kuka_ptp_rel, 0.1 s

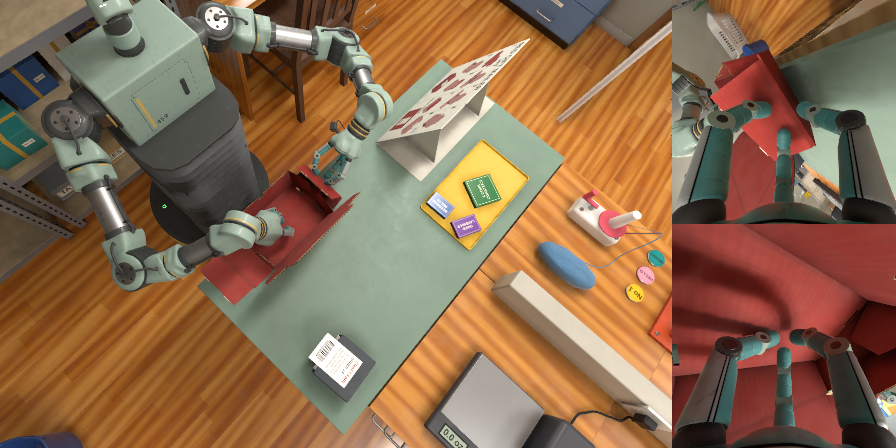R joints 70 24 -59 99 -132 106 130, 515 -11 882, 6 46 -88, 9 88 47, 15, tips 0 -14 146, 14 8 147, -14 8 146. L joints 66 52 -53 96 -93 92 101, 503 176 930, 0 -75 -66, 0 66 -75, 34, tips 0 25 147, 21 -12 146, -21 -13 146. Torso joints 267. Base. Camera 762 -199 1919, -13 28 -95, 73 68 10

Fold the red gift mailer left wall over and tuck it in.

R: GRIP(25.3)
L: PTP_REL {A1 2.48, A2 -1.53, A3 -1.71, A4 0.69, A5 -2.51, A6 1.43, A7 2.59}
L: GRIP(34.5)
